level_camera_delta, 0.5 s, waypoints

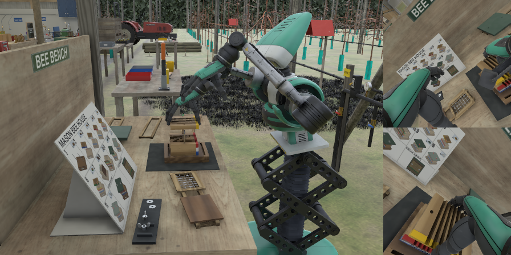R -29 403 1327, -2 100 1, -100 -1 -8, 96, tips 15 -13 122, 21 109 122, 4 109 124, -13 109 121, -27 101 104. L 44 265 1153, -1 100 0, 100 1 5, 96, tips 15 25 116, 21 -118 117, 4 -119 118, -13 -119 114, -28 -113 96. Base. Camera 547, 0 30 95, 100 0 0

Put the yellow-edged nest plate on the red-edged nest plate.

R500509499501500500496t498512502i500492503m501494501r500494502l500501499 L499500500t500501499i500499500m500500500l499497497 B500500500
